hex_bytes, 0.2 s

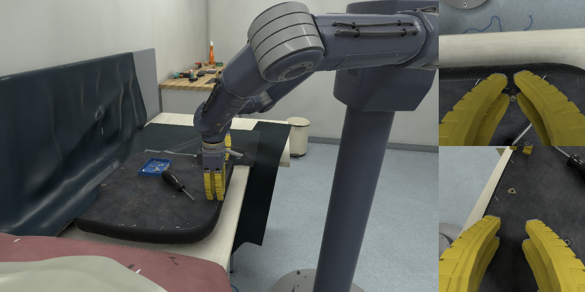R -3 468 954, 2 64 -77, -100 -2 -4, 31. L -4 479 749, 5 100 -1, -14 0 -99, 8. Camera 563, 0 39 92, 100 -1 0

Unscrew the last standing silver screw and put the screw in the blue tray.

800800800800800800BA8800800800800800800FF5
